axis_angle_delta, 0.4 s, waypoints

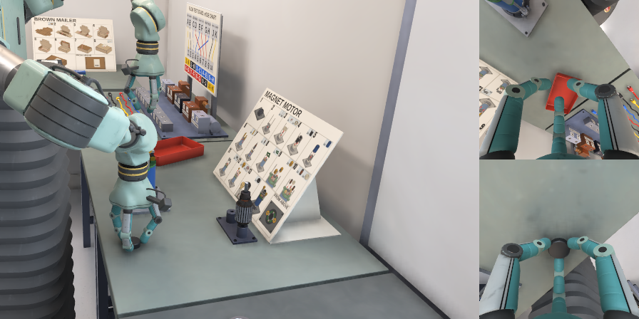R 374 -244 818, 0 0 -100, -96 -28 0, 32, tips 0 -24 146, 20 12 146, -21 12 146. L 403 180 1001, 0 0 -100, -99 14 0, 30, tips 0 23 146, 20 -12 146, -20 -11 146. Base. Camera 391 -1198 1378, 19 91 -36, 98 -18 8

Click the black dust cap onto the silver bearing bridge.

right position: 0.9 9.1 11.0; rotation: -0.11 -0.07 -0.99 2.8; gripper: 1.7; thumb: 0.0 0.4 -0.1; index: -0.6 -0.3 -0.2; middle: 0.5 -0.3 -0.2
left position: 0.0 0.0 0.0; gripper: 3.0; thumb: 0.0 0.0 0.0; index: 0.0 0.0 0.0; middle: 0.0 0.0 0.0
base: 0.0 0.0 0.0
